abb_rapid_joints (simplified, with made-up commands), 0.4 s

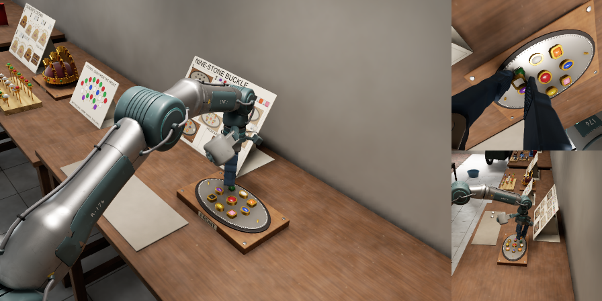R joints -6 59 52 -4 78 -115, 726 50 76, -15 -9 -98, -83 -52 18, 28. Torso joints 158. Base. Camera -77 -452 785, 71 46 -54, 58 -81 7
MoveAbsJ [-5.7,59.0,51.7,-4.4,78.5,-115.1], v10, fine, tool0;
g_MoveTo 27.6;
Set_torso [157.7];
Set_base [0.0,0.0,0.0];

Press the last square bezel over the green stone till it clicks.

MoveAbsJ [-5.2,60.1,50.9,-4.8,78.0,-115.7], v30, fine, tool0;
g_MoveTo 13.8;
Set_base [0.1,-0.1,0.0];
